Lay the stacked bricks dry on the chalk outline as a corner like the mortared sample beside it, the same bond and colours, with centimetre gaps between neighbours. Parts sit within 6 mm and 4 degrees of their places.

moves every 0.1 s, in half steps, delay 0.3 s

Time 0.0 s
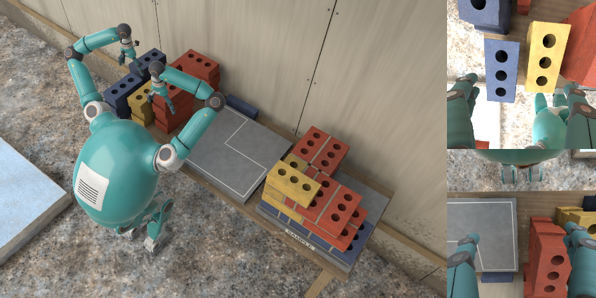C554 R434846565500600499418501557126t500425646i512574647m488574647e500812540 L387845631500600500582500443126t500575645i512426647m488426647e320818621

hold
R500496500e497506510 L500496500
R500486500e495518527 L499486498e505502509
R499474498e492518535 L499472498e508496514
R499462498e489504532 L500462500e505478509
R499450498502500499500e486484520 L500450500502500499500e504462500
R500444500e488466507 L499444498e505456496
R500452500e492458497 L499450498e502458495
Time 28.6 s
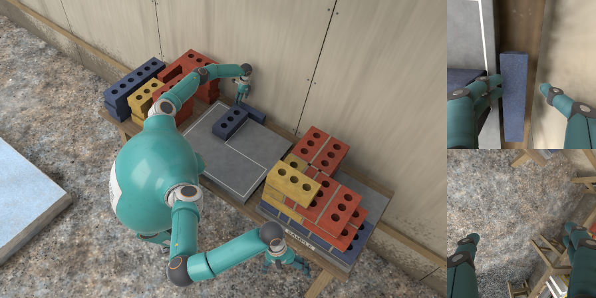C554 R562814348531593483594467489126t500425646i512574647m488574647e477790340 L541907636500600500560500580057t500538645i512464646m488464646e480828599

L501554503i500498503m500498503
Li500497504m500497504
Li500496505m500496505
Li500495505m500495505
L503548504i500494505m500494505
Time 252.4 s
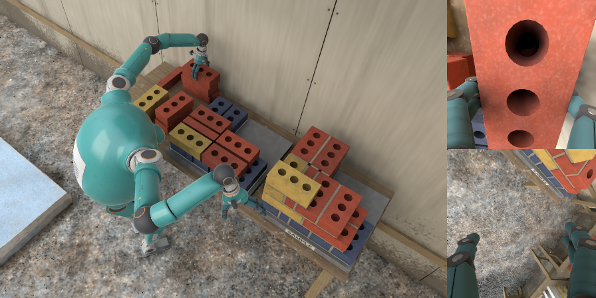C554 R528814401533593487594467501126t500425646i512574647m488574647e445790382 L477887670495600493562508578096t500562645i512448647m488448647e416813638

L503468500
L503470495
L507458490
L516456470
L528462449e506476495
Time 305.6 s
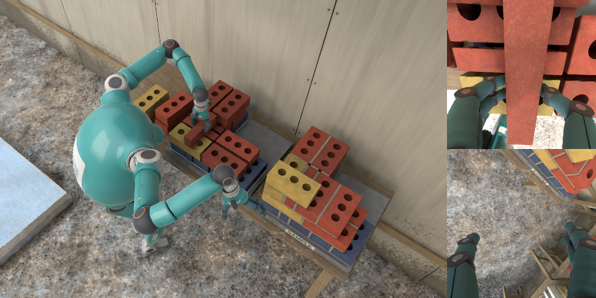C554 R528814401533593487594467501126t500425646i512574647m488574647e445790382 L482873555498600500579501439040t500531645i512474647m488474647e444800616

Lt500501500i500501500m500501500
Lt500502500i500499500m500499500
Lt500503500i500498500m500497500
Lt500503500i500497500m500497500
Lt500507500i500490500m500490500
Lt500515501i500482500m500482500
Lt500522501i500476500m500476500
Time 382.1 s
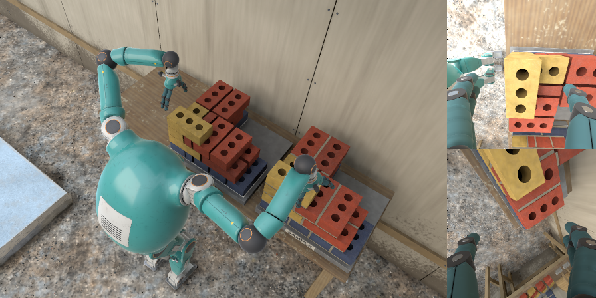C554 R597814422535593504583467545126t500425646i512574647m488574647e532790367 L451826559501600500562499579126t500575645i512426647m488426647e379782571

hold
hold
hold
hold
hold
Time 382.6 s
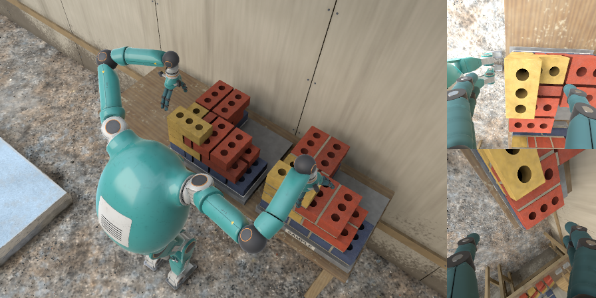C554 R597814422535593504583467545126t500425646i512574647m488574647e532790367 L451826559501600500562499579126t500575645i512426647m488426647e379782571

hold
hold
hold
hold
hold
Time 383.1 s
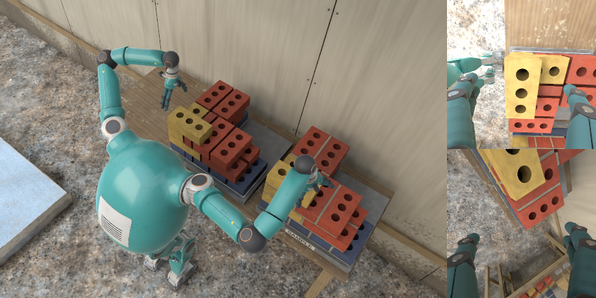C554 R597814422536593504583467545126t500425646i512574647m488574647e532790367 L451826559501600500562499579126t500575645i512426647m488426647e379782571

done
